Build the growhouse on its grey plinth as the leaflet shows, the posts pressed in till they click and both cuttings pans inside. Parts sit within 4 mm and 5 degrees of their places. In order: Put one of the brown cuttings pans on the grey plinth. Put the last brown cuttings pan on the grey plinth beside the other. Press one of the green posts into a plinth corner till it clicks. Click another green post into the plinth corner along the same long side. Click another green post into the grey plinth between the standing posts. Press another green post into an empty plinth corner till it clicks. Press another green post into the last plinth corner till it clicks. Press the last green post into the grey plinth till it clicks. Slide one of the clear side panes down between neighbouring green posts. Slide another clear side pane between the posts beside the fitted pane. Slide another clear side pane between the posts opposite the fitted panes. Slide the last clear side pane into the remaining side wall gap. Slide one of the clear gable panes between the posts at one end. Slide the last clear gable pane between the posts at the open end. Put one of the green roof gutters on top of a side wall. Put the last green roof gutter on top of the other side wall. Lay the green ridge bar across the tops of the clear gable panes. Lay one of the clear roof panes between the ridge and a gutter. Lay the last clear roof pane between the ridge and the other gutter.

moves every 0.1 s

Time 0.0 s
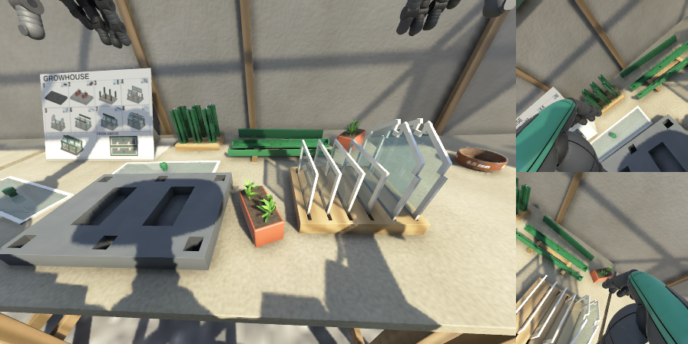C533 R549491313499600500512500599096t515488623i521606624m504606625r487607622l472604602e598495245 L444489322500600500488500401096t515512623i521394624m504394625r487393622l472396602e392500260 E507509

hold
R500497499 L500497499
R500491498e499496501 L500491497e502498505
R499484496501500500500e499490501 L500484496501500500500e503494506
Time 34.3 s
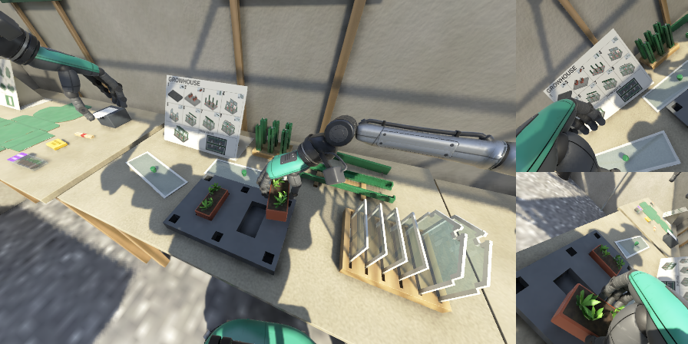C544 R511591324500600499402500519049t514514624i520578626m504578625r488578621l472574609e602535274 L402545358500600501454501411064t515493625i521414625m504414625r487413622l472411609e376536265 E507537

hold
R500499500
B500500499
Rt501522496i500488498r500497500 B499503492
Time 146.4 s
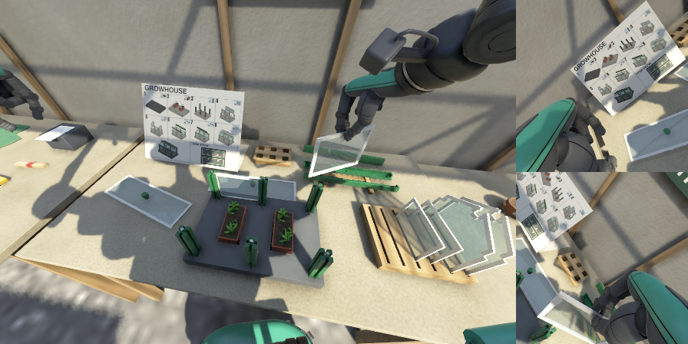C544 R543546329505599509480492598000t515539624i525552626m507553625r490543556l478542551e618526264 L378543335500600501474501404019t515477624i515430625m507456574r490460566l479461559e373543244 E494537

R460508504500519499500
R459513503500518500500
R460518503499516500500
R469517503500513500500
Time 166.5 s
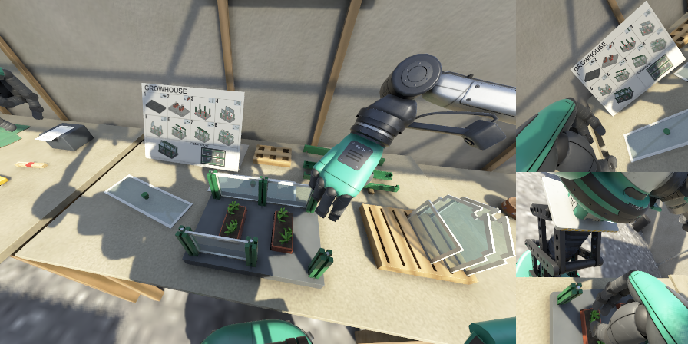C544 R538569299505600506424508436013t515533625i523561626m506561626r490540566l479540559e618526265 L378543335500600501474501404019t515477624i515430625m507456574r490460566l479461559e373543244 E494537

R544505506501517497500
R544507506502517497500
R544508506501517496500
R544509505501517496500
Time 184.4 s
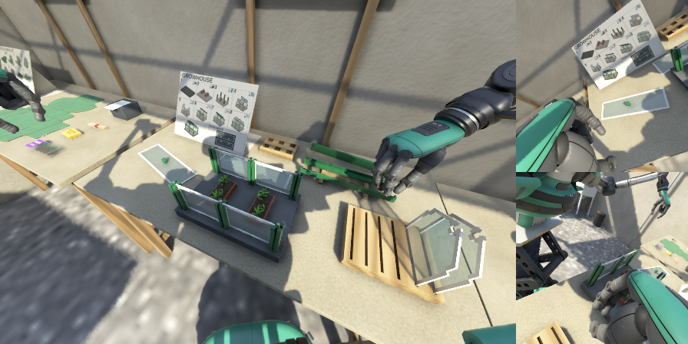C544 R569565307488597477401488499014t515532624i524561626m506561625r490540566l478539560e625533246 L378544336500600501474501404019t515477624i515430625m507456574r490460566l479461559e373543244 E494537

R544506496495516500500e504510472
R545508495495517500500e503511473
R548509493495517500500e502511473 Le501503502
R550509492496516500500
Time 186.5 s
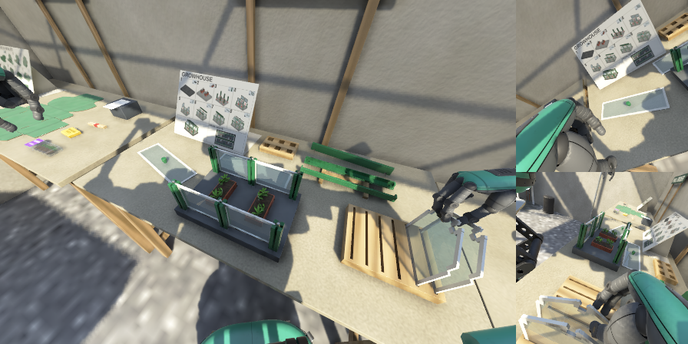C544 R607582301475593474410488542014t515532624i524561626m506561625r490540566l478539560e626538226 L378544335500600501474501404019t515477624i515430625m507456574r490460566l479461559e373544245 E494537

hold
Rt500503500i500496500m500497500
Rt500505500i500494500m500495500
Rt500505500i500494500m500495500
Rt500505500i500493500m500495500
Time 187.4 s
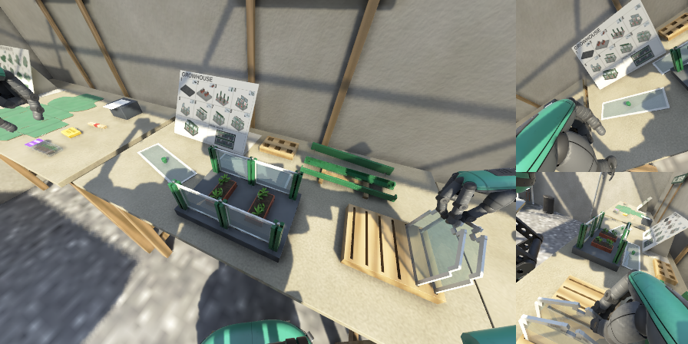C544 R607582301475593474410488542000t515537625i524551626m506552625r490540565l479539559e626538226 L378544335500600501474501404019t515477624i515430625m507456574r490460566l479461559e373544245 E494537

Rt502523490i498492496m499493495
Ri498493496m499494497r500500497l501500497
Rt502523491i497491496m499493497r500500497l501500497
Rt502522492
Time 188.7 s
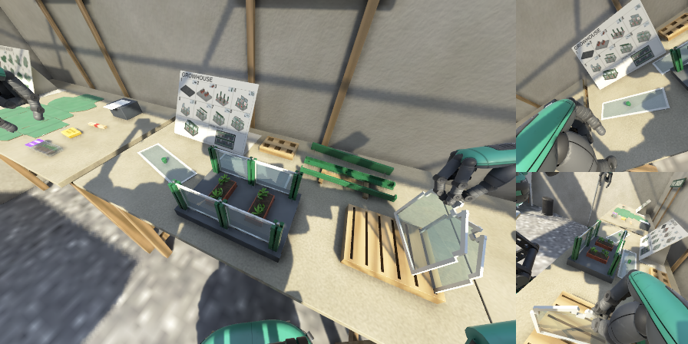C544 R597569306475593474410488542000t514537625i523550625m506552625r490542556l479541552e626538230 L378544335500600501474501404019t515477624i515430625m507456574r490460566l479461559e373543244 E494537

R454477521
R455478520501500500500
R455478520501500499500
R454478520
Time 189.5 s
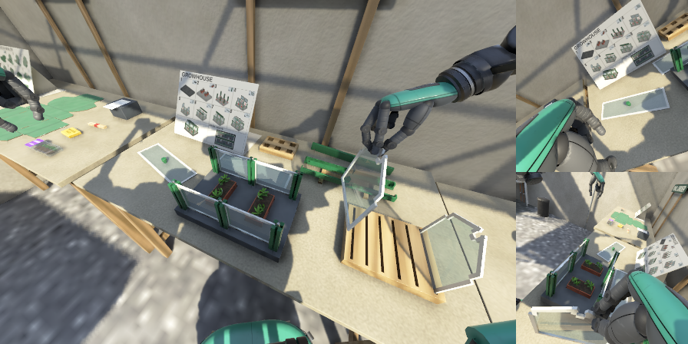C544 R558551324478594475410490541000t514537625i524549625m506553625r490543556l478542551e622529254 L378544335500600501474501404019t515477624i515430625m507456574r490460566l479461559e373543244 E494537

R452481518e485482533 Le499497498
R452482518501500499500 Le500501501
R452484517
R450484517
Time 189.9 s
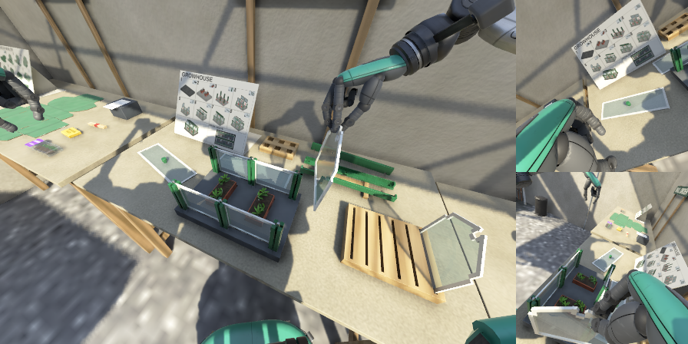C544 R537543332480595476409491541000t514537625i524549625m506553625r490543556l478542551e615522269 L378544335500600501474501404019t515477624i515430625m507456574r490460566l479461559e373543244 E494537

R450487516501501500500
R449489515501501499500e471484530
R449491514e469484528
R448493514501500499500e465486528
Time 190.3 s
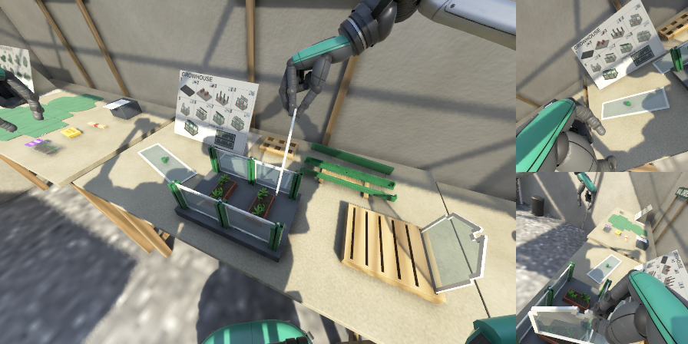C544 R516538339481595476409492541000t514537625i524549625m506553625r490543556l478542551e602515283 L378544335500600501474501404019t515477624i515430625m507456574r490460566l479461559e373543244 E494537

R448495514t506523491e464488525
R448498514e463490522
R448500514502501500500e460491521
R448502513e458493519
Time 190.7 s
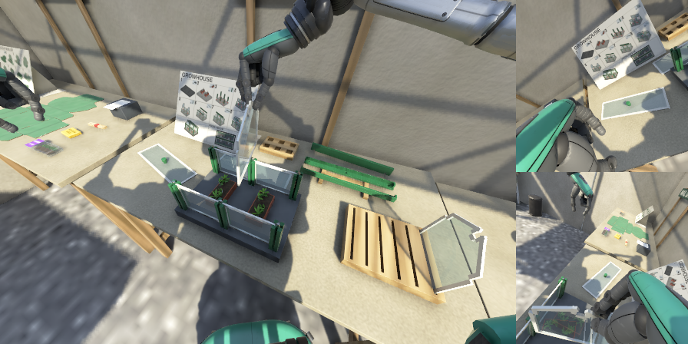C544 R493537345482596477409492541000t515537625i524549625m506553625r490543556l478542551e585511293 L378544335500600501474501404019t515477624i515430625m507456574r490460566l479461559e373543244 E494537

R448503512
R447504512501500500500
R448505512
R450507512e450501508
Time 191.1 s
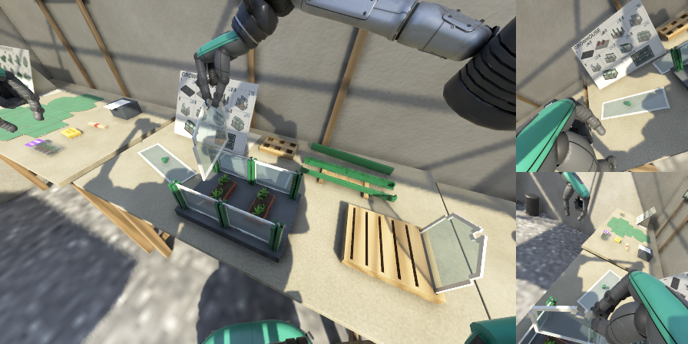C544 R470539350482596478409493541000t515537625i524549625m506553625r490543556l478542551e565510301 L378544335500600501474501404019t515477624i515430625m507456574r490460566l479461559e373543244 E494537

R454508511
R465507509
R477506506
R490504503
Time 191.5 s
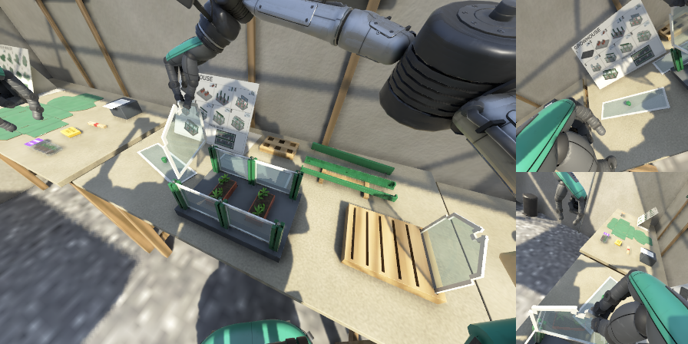C544 R455542354482596478409493541000t515537625i524549625m506553625r490543556l478542551e548512302 L378544335500600501474501404019t515477624i515430625m507456574r490460566l479461559e373543244 E494537

Rt506524490
R502499501
hold
hold
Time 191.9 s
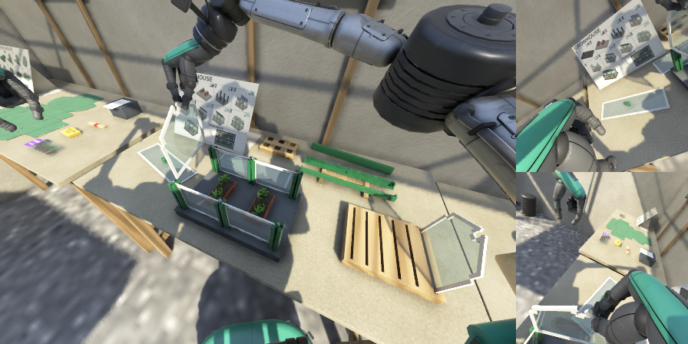C544 R454542355482596478409492541000t515538625i524550625m506553625r490543556l478542551e547512302 L378543335500600501474501404019t515477624i515430625m507456574r490460566l479461559e373543244 E494537

R500499501499505498500
R500499502498510497500
R500498503498512497500
R500498503499511497500
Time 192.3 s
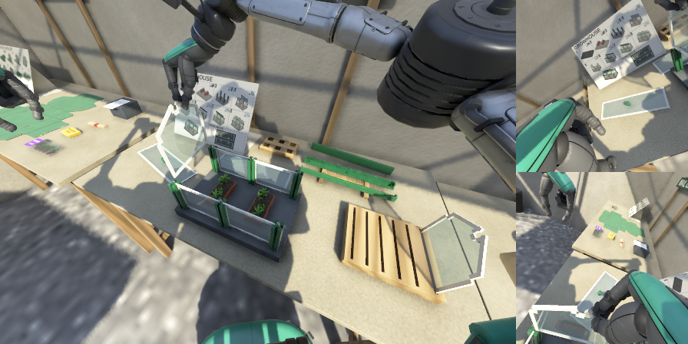C544 R454542356483596478415496552000t515538625i524550625m506553625r490543556l478542551e547510301 L378544335500600501474501404019t515477624i515430625m507456574r490460566l479461559e373543244 E494537

R500498501499507499500
R500499500
hold
R500499500
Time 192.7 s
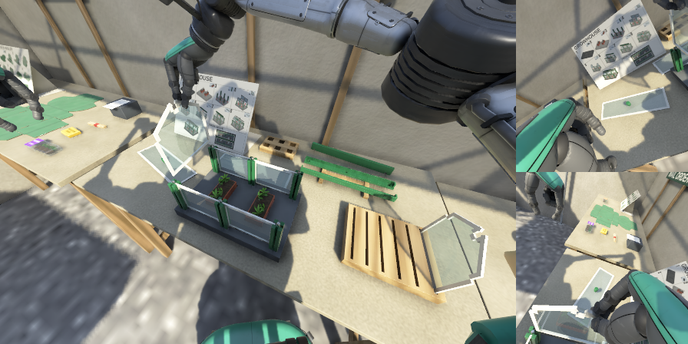C544 R454542356482596478418497557000t515538625i524550625m506553625r490543556l478542551e547509301 L378544335500600501474501404019t515477624i515430625m507456574r490460566l479461559e373543244 E494537

R500500500
R500504499
R500508499501499499500
R500509499e501500500
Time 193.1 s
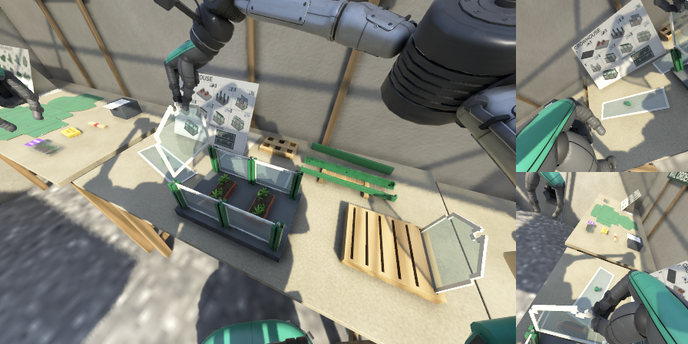C544 R454543356483596479418498557000t515538625i524550625m506553625r490543556l478542551e547510301 L378544335500600501474501404019t515477624i515430625m507456574r490460566l479461559e373543244 E494537

R500509499e501499500
R500508499
R500507499t507524490
R500505500499500501500
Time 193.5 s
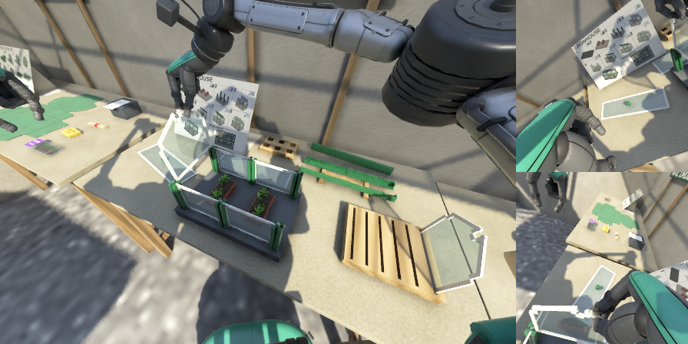C544 R453547356483596479417498556000t515538625i524550625m506553625r490543556l478542551e548510301 L378544335500600501474501404019t515477624i515430625m507456574r490460566l479461559e373543244 E494537

R501505500498500501500
R501505502498500501500
R502505503498500501500
R502506504497500501500
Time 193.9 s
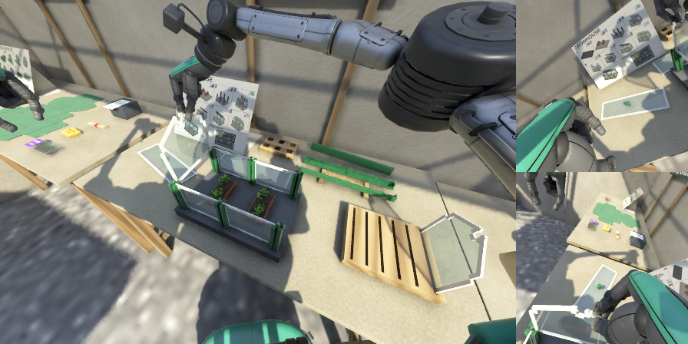C544 R454550356482595477417498556000t515538625i524550625m506553625r490543556l478542551e548512302 L378544335500600501474501404019t515477624i515430625m507456574r490460566l479461559e373543244 E494537

R502505505497500502500
R501503503
hold
R501500499
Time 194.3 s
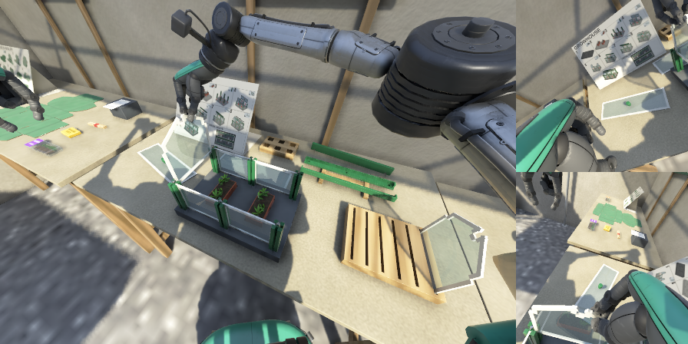C544 R454551358480594474417498556000t515538625i524550625m506553625r490543556l478542551e547514303 L378544335500600501474501404019t515477624i515430625m507456574r490460566l479461559e373543244 E494537

hold
hold
R501505501499500500500
R501511501498500501500
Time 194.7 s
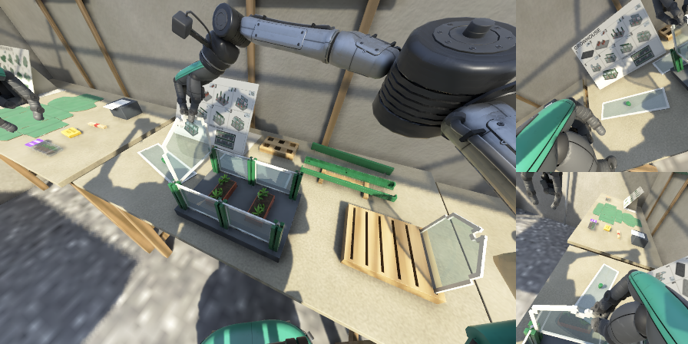C544 R455552358480594474417498556000t515538625i524550625m506553625r490543556l478542551e548515303 L378544335500600501474501404019t515477624i515430625m507456574r490460566l479461559e373543244 E494537

R501517500
R501520500
R501523500
R500523500
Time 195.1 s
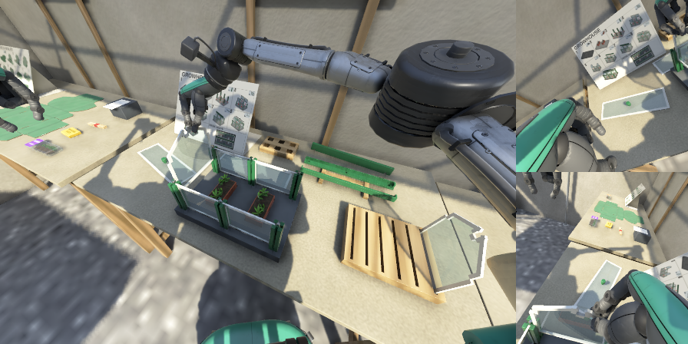C544 R455561358479594472417498556000t515538625i524550625m506553625r490543556l478542551e549519304 L378544335500600501474501404019t515477624i515430625m507456574r490460566l479461559e373543244 E494537

R500524500e502508501
R501523500e502507501
R501521499e501508502
R500518499
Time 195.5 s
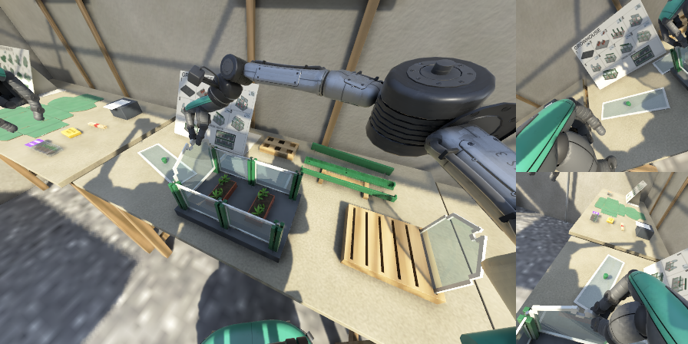C544 R455571358479594472417499556000t515538625i524550625m506553625r490543556l478542551e550523305 L378544335500600501474501404019t515477624i515430625m507456574r490460566l479461559e373543244 E494537

R500513500
R500508500t507525490i497493497
hold
R500500499
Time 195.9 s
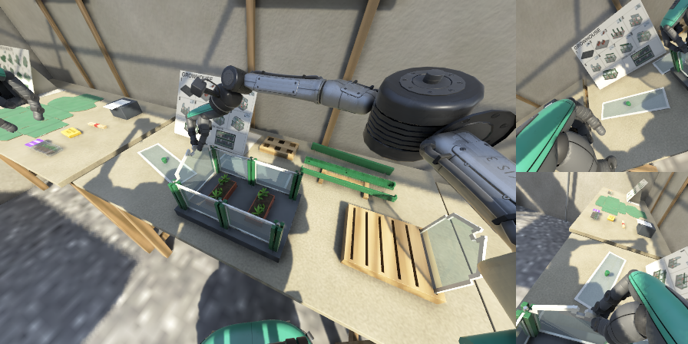C544 R455575358479594473417498556000t515538625i523550626m506553625r490543556l478542551e549525305 L378544335500600501474501404019t515477624i515430625m507456574r490460566l479461559e373543244 E494537

hold
hold
E494500
E478500
E464500
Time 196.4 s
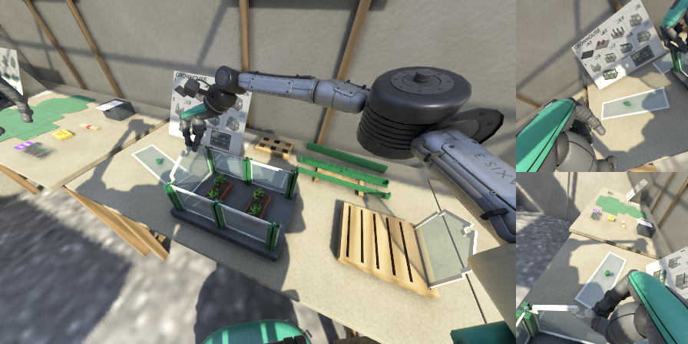C544 R449575356481594472415498552000t515538625i523550626m506553625r490543556l478542551e546525307 L373544330500600501478501402019t515477624i515430625m507456574r490460566l479461559e373543238 E492537

E464500
hold
hold
hold
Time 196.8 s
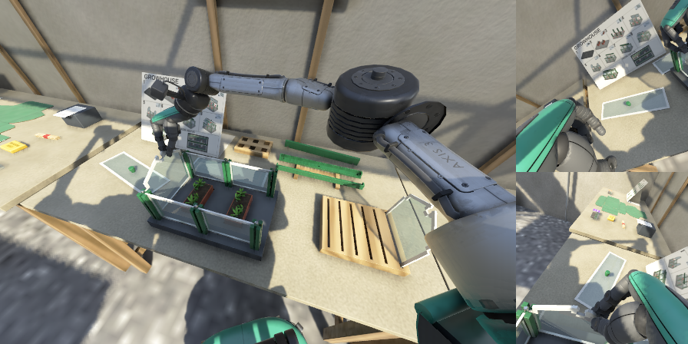C544 R436575350484594470410498543000t515538625i523550626m506553625r490543556l478542551e538526312 L363544317500600501488501401019t515477624i515430625m507456574r490460566l479461559e372543226 E486537

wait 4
Rt504513496i499497499m500496499
Rt500499500i500501500m500499500
Rm500501500
Rt500499500i500502501m500502500
Rt501499500i500503501m500503500
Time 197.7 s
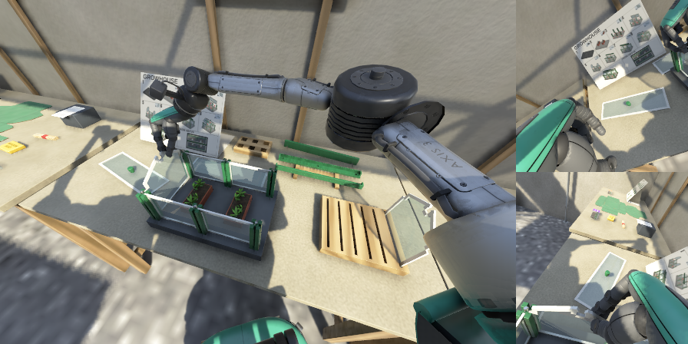C544 R436575350484594470410498543002t514535625i523551626m506554625r490543556l478542551e538526312 L363544316500600501488501401019t515477624i515430625m507456574r490460566l479461559e372543225 E486537

R501500500t501498500i500504501m500503500
Rt501494499i500513500m500506499r500498504l500499503
Rt500496499i500510499
Rt500499500i501507499m500504500r500498507l501498506
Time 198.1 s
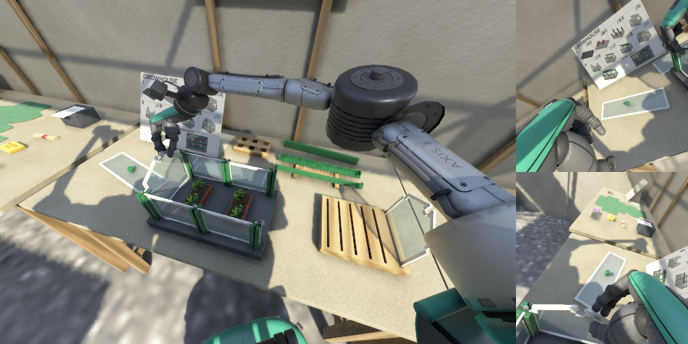C544 R436576350484594470410498543014t515531624i522560626m506560625r490541559l478541553e538526312 L363544316500600501488501401019t515477624i515430625m507456574r490460566l479461559e372543225 E486537

Rt500501500i501502499r500500504l500499503
R500495500i501500500r500500504l500500503
R500486500r500500502l500500502
R506479498r500500502
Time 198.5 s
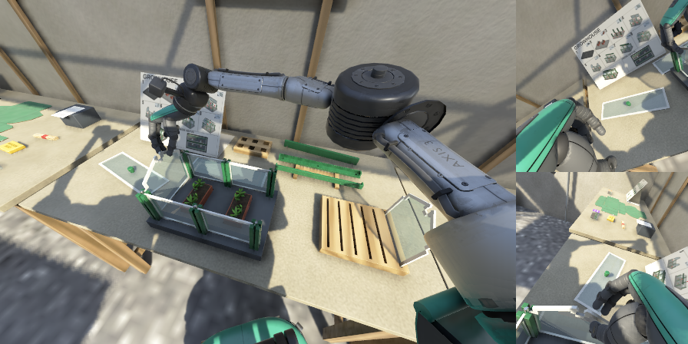C544 R436573350484594470410499543015t515532624i524562626m506562625r490541564l478540557e538525312 L363544316500600501488501401019t515477624i515430625m507456574r490460566l479461559e372543225 E486537

R518476496r500500502
R532478493500499500500l500500501e536483501
R545482491r500499501e547483500
R552487489500499501500e555488497
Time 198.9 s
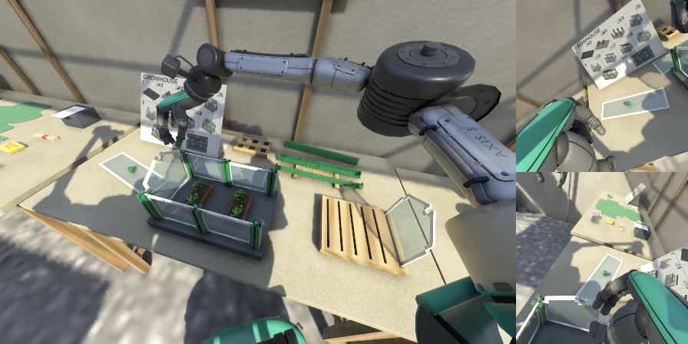C544 R448564347484594470410498543015t515532624i524562626m506562625r490541566l478540559e552518312 L363544316500600501488501401019t515477624i515430625m507456574r490460566l479461559e372543225 E486537

R554490489500498501500l501499501
R554490489500498501500
R554492488499498500500
R554493488500498500500e549502484
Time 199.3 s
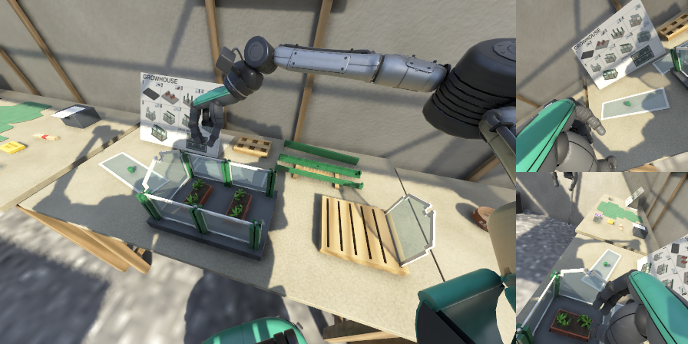C544 R471560342483594470409496541015t515532624i524562626m506562625r490540566l479539560e575517308 L363544316500600501488501401019t515477624i515430625m507456574r490460566l479461559e372543225 E486537

R554494489500498501500e547504481
R555495489500497501500e545507476
R555495489e542509475
R555496490500498501500e539509472
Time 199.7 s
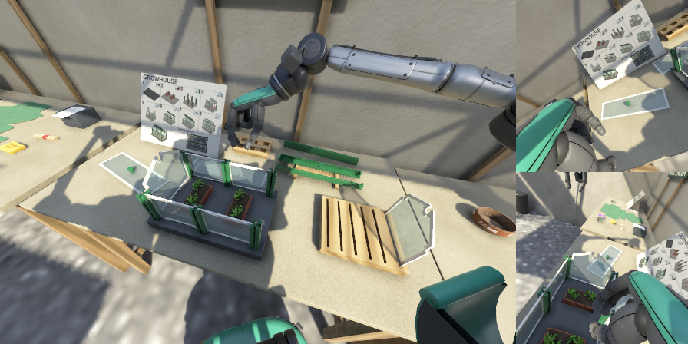C544 R494558337482594471408494539015t515532624i524562626m506562625r490540566l479539560e595520298 L363544316500600501488501401019t515477624i515430625m507456574r490460566l479461559e372543225 E486537

R555497490500498501500
R555499490500497501500
R555501490
R555502490499497500500
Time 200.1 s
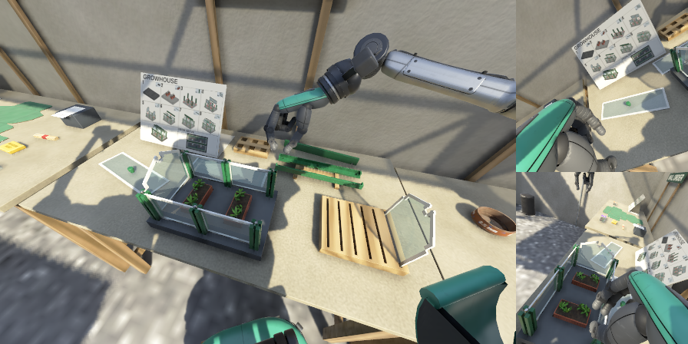C544 R517557333481594471407492536015t515532624i524562626m506562625r490540566l479539560e610525284 L363544316500600501488501401019t515477624i515430625m507456574r490460566l479461559e372543225 E486537

R555503489499497501500
R554504490500498501500
R554506490500498501500
R555507490500498500500
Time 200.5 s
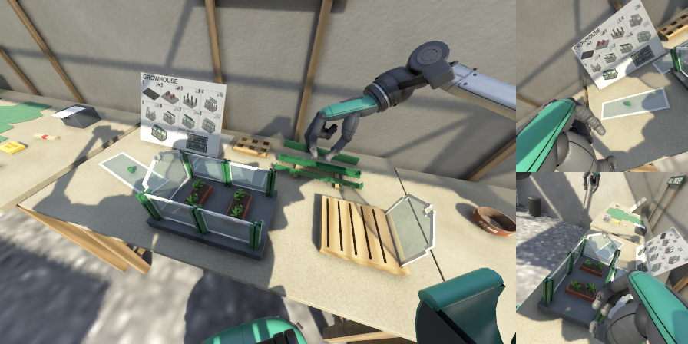C544 R539559328480593471406490533015t515532624i524562626m506562625r490540566l479539560e619531269 L363544316500600501488501401019t515477624i515430625m507456574r490460566l479461559e372543225 E486537

R555508489500498500500
R555509489500497501500
R554510489e506511474
R554510490500498500500e504511476
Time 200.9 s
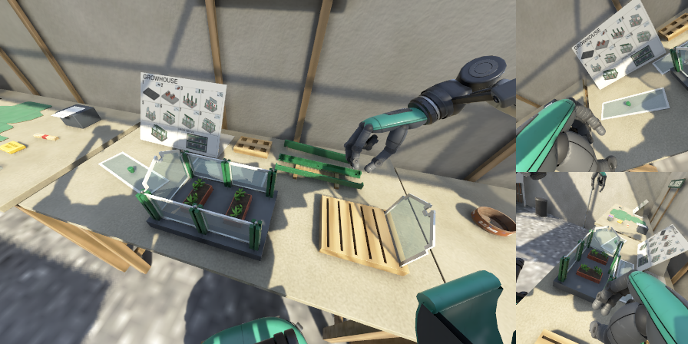C544 R562562323479593471406489531015t515532624i524562626m506562625r490540566l479539560e623535256 L363544316500600501488501401019t515477624i515430625m507456574r490460566l479461559e372543225 E486537

R554510490500498500500e503511479
R554510490500498501500
R554512489
R553512489
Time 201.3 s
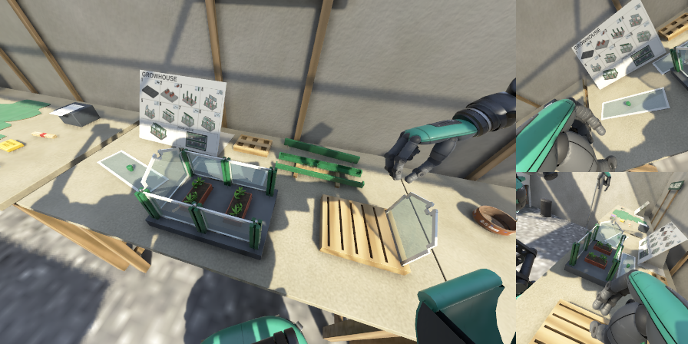C544 R585566318478593471405487529015t515532624i524562626m506562625r490540566l479539560e625538247 L363543316500600501488501401019t515477624i515430625m507456574r490460566l479461559e372543225 E486537

R551513489
R543512491e500504495 Le501500500
R531510494
R518507497500499499500
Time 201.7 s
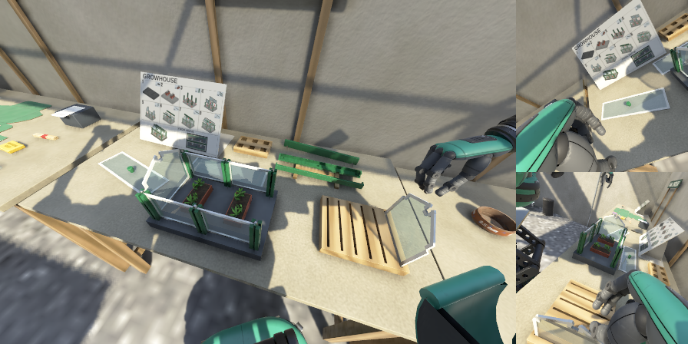C544 R603572314478593471405487529015t515532624i524562626m506562625r490540566l479539560e624540244 L363544316500600501488501401019t515477624i515430625m507456574r490460566l479461559e372544226 E486537

hold
R501500500
hold
hold
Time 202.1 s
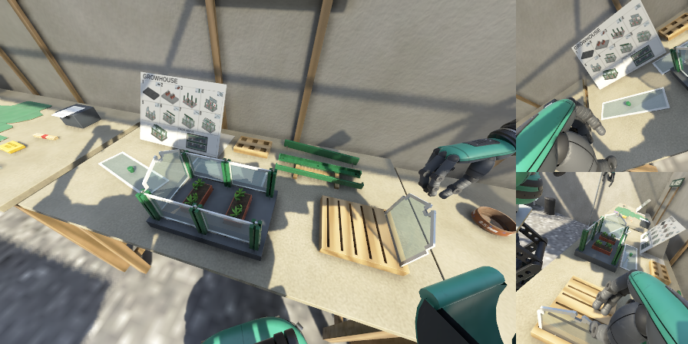C544 R605573314479593470405488528015t515532624i524562626m506562625r490540566l479539560e625540244 L363544316500600501488501401019t515477624i515430625m507456574r490460566l479461559e373544226 E486537

R500506500500500501500
R499513500
R499516500
R499516500
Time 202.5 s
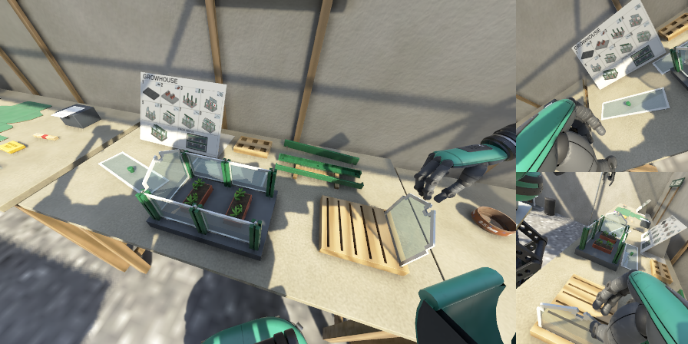C544 R604577314479593470405487528015t515532624i524562626m506562625r490540566l479539560e625540244 L363544316500600501488501401019t515477624i515430625m507456574r490460566l479461559e372544226 E486537

R499515499
R499513499500500500500
R499508500
hold
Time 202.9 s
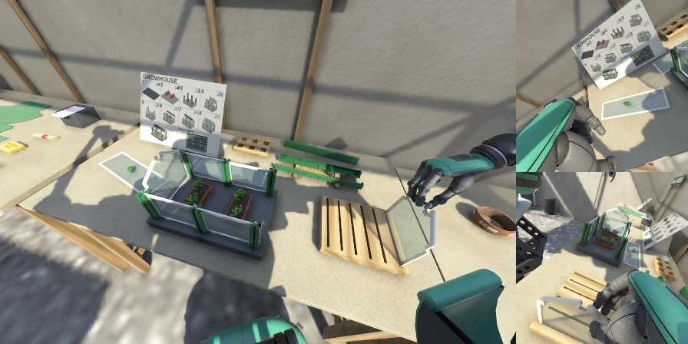C544 R604583313479593470405487528015t515532624i524562626m506562625r490540566l479539560e625540244 L363544316500600501488501401019t515477624i515430625m507456574r490460566l479461559e372544226 E486537

R500500500
Rt500502500i500496500m500498500
Rt500505500i500494500m500496500
Ri500494500m500495500
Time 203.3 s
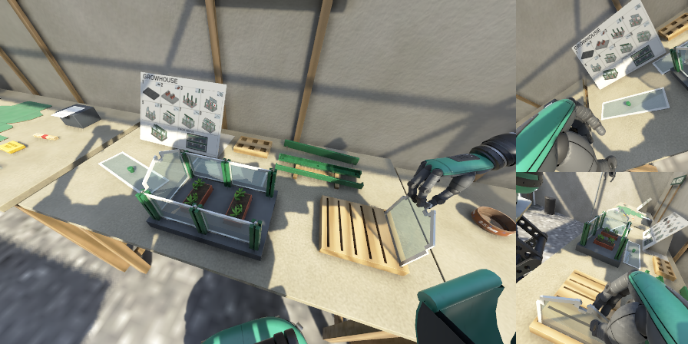C544 R604583314479593470405487528008t515535624i524558626m506559625r490540566l479539560e625540243 L363544316500600501488501401019t515477624i515430625m507456574r490460566l479461559e372544226 E486537

Rt500504500i500493499m500495500
Rt500504500i500494499m500495500
Rt500504500m500495500
Rt500499500i499500500m500495500
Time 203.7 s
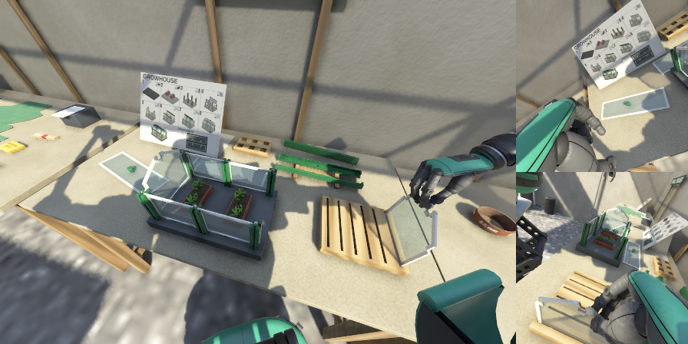C544 R604583314479593470405487528001t515537625i524553626m506553626r490540566l479539560e625540243 L363544316500600501488501401019t515477624i515430625m507456574r490460566l479461559e372544226 E486537

Rt500508497i498496498m500498498r500500499l500500499
Rt501516494i498493497m500496497r500500497l500500497
Rt502522491i498490496m499494495l501500497
Rt502520492m499493496r500500497
Rm499492496r500500497l501501497
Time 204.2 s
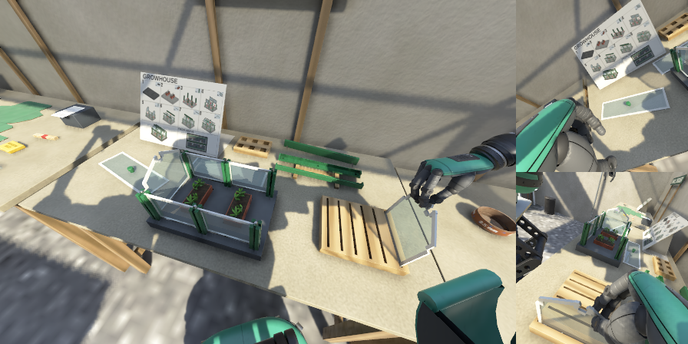C544 R604583313479593470405487528000t515539624i524553625m506553624r490540563l479539557e625540243 L363544316500600501488501401019t515477624i515430625m507456574r490460566l479461559e372544226 E486537

hold
Rr500500497l500500498
Rr500500497l500500498
R500498500
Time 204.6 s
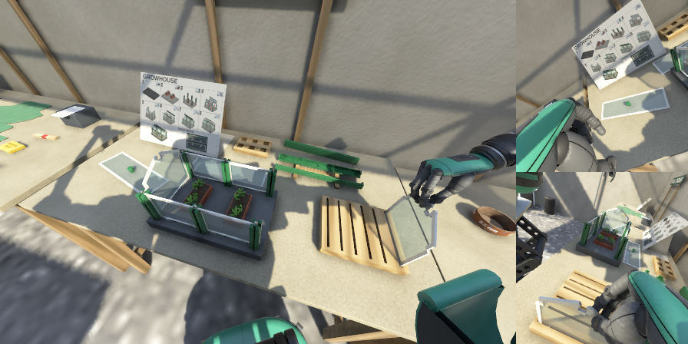C544 R604583313479593470405487528000t515539624i524553625m506553625r490540559l479540554e625540243 L363544316500600501488501401019t515477624i515430625m507456574r490460566l479461559e372544226 E486537

R501491500
R500482500m500493496r500501498l500501499
R494475500
R485473501
